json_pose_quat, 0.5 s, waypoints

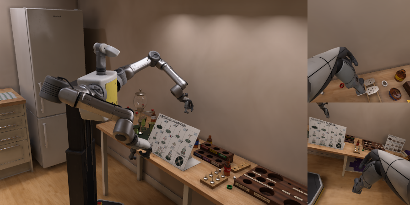R 433 -470 1132, -18 24 -95, 82 57 -1, 20, tips 16 26 122, 17 76 124, 7 47 80, -11 43 71. L 614 497 1054, 27 -14 -95, -44 -90 0, 29, tips 14 -19 123, 17 -80 123, 7 -47 80, -11 -43 72. Base. Camera 713 -1596 1782, -18 94 -30, 98 20 3
{"right": {"position": [0.433, -0.470, 1.132], "rotation": [0.137, -0.460, -0.875, -0.066], "gripper": 0.020, "thumb": [0.016, 0.026, 0.122], "index": [0.017, 0.076, 0.124], "middle": [0.007, 0.047, 0.080], "ring": [-0.011, 0.043, 0.071]}, "left": {"position": [0.614, 0.497, 1.054], "rotation": [0.036, 0.963, -0.221, 0.150], "gripper": 0.029, "thumb": [0.014, -0.019, 0.123], "index": [0.017, -0.080, 0.123], "middle": [0.007, -0.047, 0.080], "ring": [-0.011, -0.043, 0.072]}, "base": [0.000, 0.000, 0.000]}

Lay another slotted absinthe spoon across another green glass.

{"right": {"rotation": [0.136, -0.459, -0.876, -0.065], "thumb": [0.016, 0.025, 0.123]}, "left": {"position": [0.616, 0.520, 0.960], "rotation": [0.037, 0.961, -0.225, 0.153], "gripper": 0.017, "thumb": [0.015, -0.024, 0.122], "index": [0.017, -0.078, 0.123], "middle": [0.007, -0.047, 0.081], "ring": [-0.011, -0.043, 0.071]}}
